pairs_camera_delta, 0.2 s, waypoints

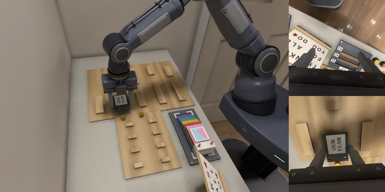R -85 21 718, -3 71 70, 97 -14 19, 57. L 296 216 298, -3 71 70, 56 59 -58, 110. Base. Camera 551, 3 -71 -70

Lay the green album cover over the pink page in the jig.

R: position x=+16 y=-18 z=-31 grip=-5 | L: rotation rx=+0.0 ry=-0.1 rz=+0.0 | base forward=+0 left=+0 turn_left=+0.0
